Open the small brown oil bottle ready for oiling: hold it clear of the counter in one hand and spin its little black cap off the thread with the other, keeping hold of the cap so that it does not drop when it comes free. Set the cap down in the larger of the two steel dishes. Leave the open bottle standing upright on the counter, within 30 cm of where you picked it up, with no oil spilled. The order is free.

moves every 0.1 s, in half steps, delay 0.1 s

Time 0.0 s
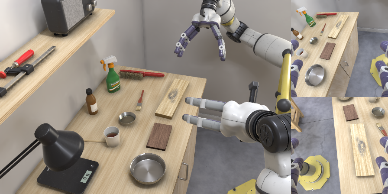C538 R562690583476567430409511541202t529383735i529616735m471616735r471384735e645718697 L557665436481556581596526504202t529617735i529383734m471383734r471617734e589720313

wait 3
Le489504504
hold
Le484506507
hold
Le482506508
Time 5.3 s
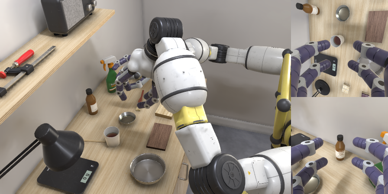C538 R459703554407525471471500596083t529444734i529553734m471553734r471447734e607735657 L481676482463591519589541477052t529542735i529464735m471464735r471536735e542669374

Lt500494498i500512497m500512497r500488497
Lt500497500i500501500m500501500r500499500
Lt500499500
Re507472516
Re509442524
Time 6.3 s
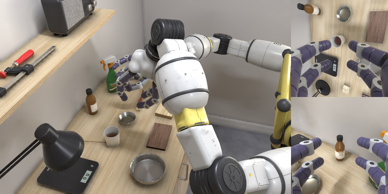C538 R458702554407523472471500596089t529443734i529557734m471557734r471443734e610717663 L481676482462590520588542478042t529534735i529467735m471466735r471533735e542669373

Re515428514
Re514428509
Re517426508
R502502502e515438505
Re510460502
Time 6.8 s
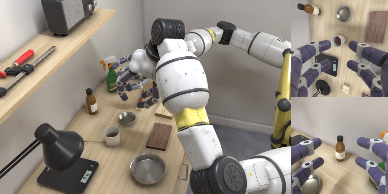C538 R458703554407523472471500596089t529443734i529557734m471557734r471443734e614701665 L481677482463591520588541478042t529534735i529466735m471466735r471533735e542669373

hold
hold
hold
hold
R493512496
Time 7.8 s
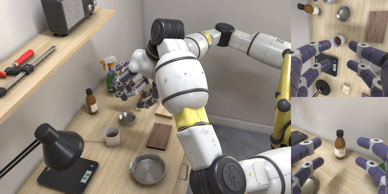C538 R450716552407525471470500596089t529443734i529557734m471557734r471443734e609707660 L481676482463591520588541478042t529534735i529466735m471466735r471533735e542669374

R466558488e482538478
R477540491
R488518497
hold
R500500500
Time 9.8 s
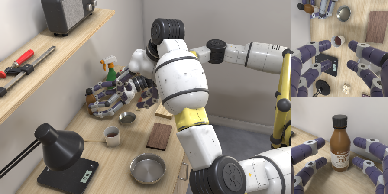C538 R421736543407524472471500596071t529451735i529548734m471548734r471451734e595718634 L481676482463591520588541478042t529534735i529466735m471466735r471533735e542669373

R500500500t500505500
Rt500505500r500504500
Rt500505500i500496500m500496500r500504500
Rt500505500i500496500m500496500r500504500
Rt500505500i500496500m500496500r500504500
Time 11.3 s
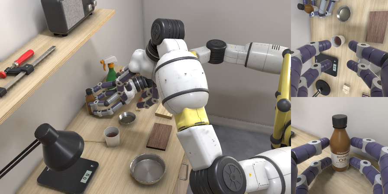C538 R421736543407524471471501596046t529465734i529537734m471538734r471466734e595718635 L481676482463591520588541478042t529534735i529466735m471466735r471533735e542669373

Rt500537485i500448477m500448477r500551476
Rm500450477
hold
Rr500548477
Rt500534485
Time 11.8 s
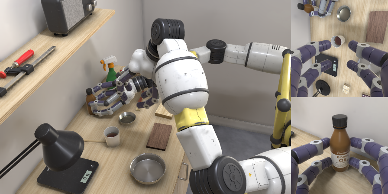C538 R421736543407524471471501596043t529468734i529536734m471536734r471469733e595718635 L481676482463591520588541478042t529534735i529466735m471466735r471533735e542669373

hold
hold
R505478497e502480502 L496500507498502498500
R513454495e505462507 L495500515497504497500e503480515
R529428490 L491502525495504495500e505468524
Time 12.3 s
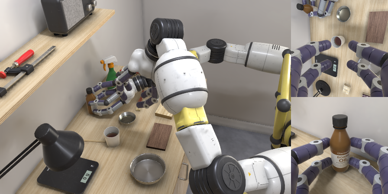C538 R422732542407524471471501596043t530468733i529536734m471536734r471469733e596715635 L480677483464591520588540476042t529534735i529466735m471466735r471533735e542668375

R547416484 L489500530493506494500e498468536
R568426472 L485502542490510492500e494466554
R583448465 L480504547488512489500e496458567
R595474459 L478502553486514487500e492460582
R599492460 L478502553485518486500e492462594
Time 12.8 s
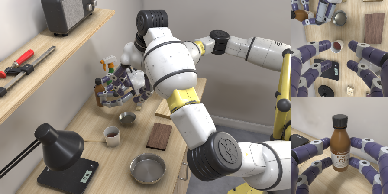C538 R441716535407524472471500596042t530468733i529536734m471536734r471469733e600706644 L477677494476596514589527463042t529534735i529466735m471466735r471533735e541658391

R602504457 L476506554485518484500e497462600
R602508457 L476506554485518484500e497468606
R600506456 L478508555486516487500e499474606
R595508459 L478514553488516489500e502480605
R579508466 L479522549490514490500e502492597
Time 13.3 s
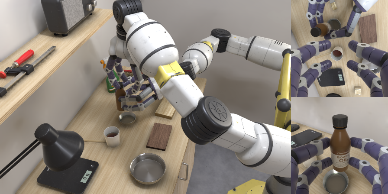C538 R468717524407524472471501596042t530468733i529536734m471536734r471469733e603708651 L471680508495600504584506446042t529534735i529466735m471466735r471533735e539650421

R552504477 L483526541492512492500
R528502486 L487532530493508496500
R509502496 L494530519
L496526507
L498518502
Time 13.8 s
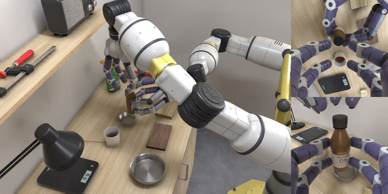C538 R475717521407524472471501596042t530468733i529536734m471536734r471469733e604708651 L469687514500600499580499440042t529534735i529466735m471466735r471533735e538653434

L500510500502500500500
hold
hold
L500500500500500500500
L500502500
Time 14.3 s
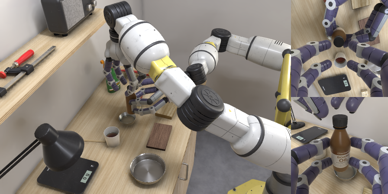C538 R475717521407524471471501596042t530468733i529536734m471536734r471469733e604708651 L469688515500600500580500440042t529534735i529466735m471466735r471533735e538653432

L500510502
L499520504500498500500
L499526504
L500524502
L500514500
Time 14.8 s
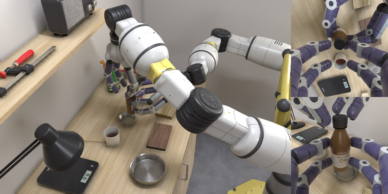C538 R475717521407524471471501596042t530468733i529536734m471536734r471469733e604708651 L469693515500600500581500441042t529534735i529466735m471466735r471533735e536655431

hold
hold
L502500500
hold
hold
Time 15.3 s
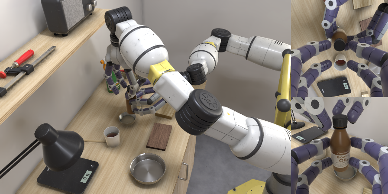C538 R475717521407524471471501596042t530468733i529536734m471536734r471469733e604708651 L469694515500600500581500441042t529534735i529466735m471466735r471533735e536656430

hold
Lt500488500i500512500m500512500r500488500
hold
Lt500488500i500513500m500513500r500487500
Lt500495498i500509497m500509497r500492497
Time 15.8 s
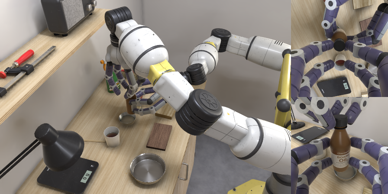C538 R475717521407524471471501596042t530468733i529536734m471536734r471469733e604708651 L469694515500600500581500441025t529525735i529474736m471477735r471522735e536656430

Lt500481491i500528487m500525488r500475488
Lt500469484i500545475m500539478r500461478
Lt500466482i500548473m500537478r500463478
Lt500466483i500549473r500467481
L500498500
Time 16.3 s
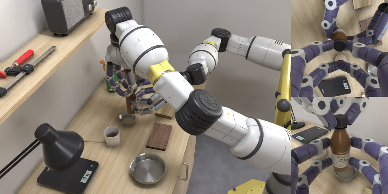C538 R475717521407524471470501596042t530468733i529536734m471536734r471469733e604708651 L469694515500600500581500441021t529523734i529476734m471491728r471509728e536656430

hold
hold
hold
hold
L500496500
hold
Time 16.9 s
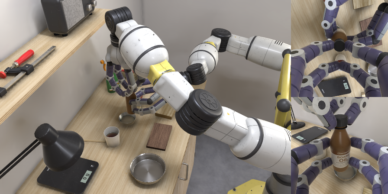C538 R475717521407524471470501596042t530468733i529536734m471536734r471469733e604708651 L469694515500600500581500441021t529523734i529476734m471491728r471509728e536656430

hold
hold
L502498498500486500500
L507496497500472500500
L507496495500464500500
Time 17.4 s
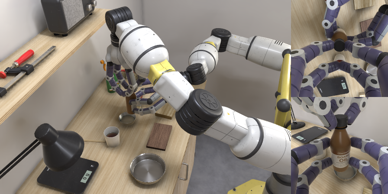C538 R475717521407524471470501595042t530468733i529536734m471536734r471469733e604708651 L470694515500600499586500449022t529523734i529476734m471491728r471509728e536655430

Rt500533486i500448476 L507498495502462500500e505488487
L507498495502462500500e511480486
L510496494502462498500e517472487
L509496496500462498500e514478491
L507496495500466500500e508486492
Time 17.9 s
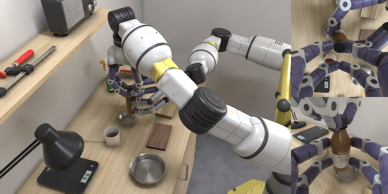C538 R475717520408525470469500595042t530468733i529537734m471536734r471470733e604707652 L472694514500600499598500480021t528523734i529476734m471491728r471509728e539651427

L503498497502478500500
hold
hold
hold
Lt502475488i499538482m500525487r500475487
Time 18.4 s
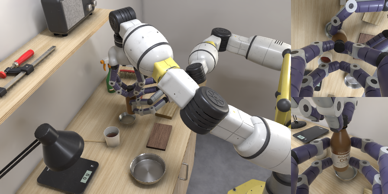C538 R475717520408525470469500595042t530468733i529536734m471536734r471470733e604707652 L473694514500600500599500488021t528523734i529476734m471491728r471509728e539650426

Lt501491496i500514495m500509496r500491496
Ri500448475r500546478 Lt500501500i500499500m500499500r500501500
Lt500503500i500497500m500497500r500503500
Lt500504500i500495500m500496500r500504500
Lt501510500i500491500m500485503r500515503
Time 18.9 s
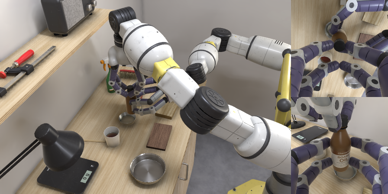C538 R475717521408525471470500595042t530468733i529537734m471536734r471469733e604707651 L472693514500600500599500489029t528527734i529473735m471487729r471513729e539650426

Lm500483505r500517505
Lt501504500i500495500m500484504r500516504
Li500499500m500490503r500510503
hold
Lm500497501r500503501
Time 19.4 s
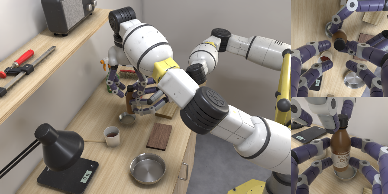C538 R475717521407524471471501596042t530468733i529537734m471536734r471469733e604708651 L472693514500600500599500490043t529534734i529466735m471468734r471532734e539650425

hold
L500500500500504500500
L496500501500520500500m500499500r500501500
L491500502500536500500
L489500504498544500500
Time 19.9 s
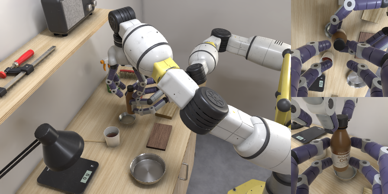C538 R475717521407524471471501596042t530468733i529537734m471536734r471469733e604708651 L472693514500600500597500476042t529534734i529466735m471467734r471533734e539651426

L489500504498546500500
L489500506500546500500
L489500504500542502500
L493502503500526502500
L499500504
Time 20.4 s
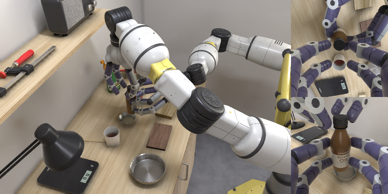C538 R475717521407524471471501596042t530468733i529537734m471536734r471469733e604708651 L469694515500600500581500441042t529534734i529466735m471466734r471534734e537654430

hold
R500500500
hold
hold
hold
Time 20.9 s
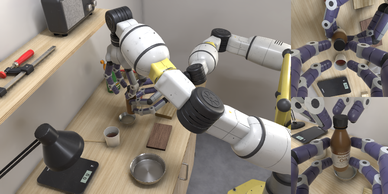C538 R475717521407524471471501596042t530468733i529537734m471536734r471469733e604708651 L469694515500600500581500441042t529534734i529466735m471466734r471534734e537654430

hold
hold
L500502498500498498500
L500504498500494498500
hold
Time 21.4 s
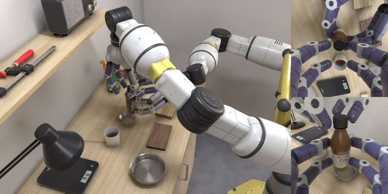C538 R475717521407524471471501596042t530468733i529537734m471536734r471469733e604708651 L469694515500600500582500443042t529534734i529466735m471466734r471534734e537654430

hold
hold
L500498500
L500498500
hold
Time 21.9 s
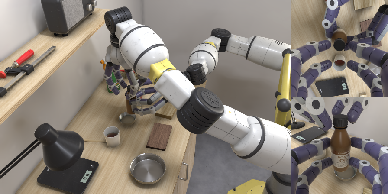C538 R475717521407524471471501596042t530468733i529537734m471536734r471469733e604708651 L469694515500600500583500444042t529534734i529466735m471466734r471534734e537654430

Ri500447474r500546479
hold
hold
Lt500489500i500512500m500511500r500489500
hold
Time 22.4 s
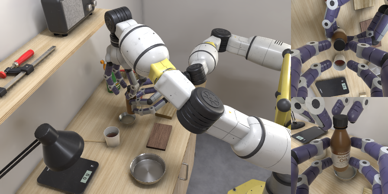C538 R475717521407524471471501596042t530468733i529537734m471536734r471469733e604708651 L469694515500600500583500444039t529532734i529468735m471468734r471532734e537654430

Lt500489500i500512500m500511500r500489500
Lt500499499i500504498m500503499r500497499
Lt501487494i500522490m500519492r500481492
Lt501473487i500541479m500536481r500464481
Lt500466483i500549473m500543476r500457476
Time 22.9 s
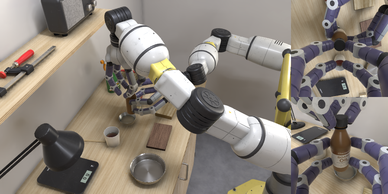C538 R475717521407524471470501596042t530468733i529537734m471536734r471469733e604708651 L469694515500600500583500443023t530524734i529476734m471490728r471510728e537654430

Lm500531482r500469482
Lt500465483i500550474m500533482r500467482
hold
hold
hold
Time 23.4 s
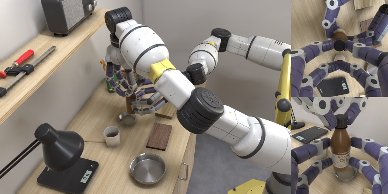C538 R475717521407524471470501595042t530468733i529537734m471536734r471469733e604708651 L469694515500600500582500443021t529523733i529476733m471491728r471509728e537654430

hold
L500496500
hold
hold
hold
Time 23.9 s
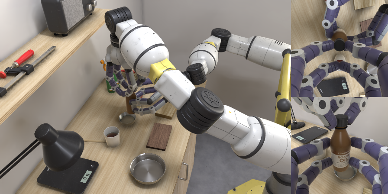C538 R475717521407524471470501595042t530468733i529537734m471536734r471469733e604708651 L469694515500600500582500443021t529523733i529476733m471491728r471509728e537654430

L504496499500486500500e506490499
L507496497500472500500
L509496496500464500500
L509498496500462498500
L509498496500462498500
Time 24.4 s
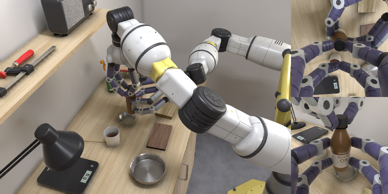C538 R475717521408524470470501595042t530469733i529537734m471536734r471470733e604708652 L471694514500600499593500464022t528523733i529476734m471491728r471509728e538652428

L509496498502462498500
L509496498502464500500
L508496500500466500500
L506498501500478498500
Rt500531487r500545480
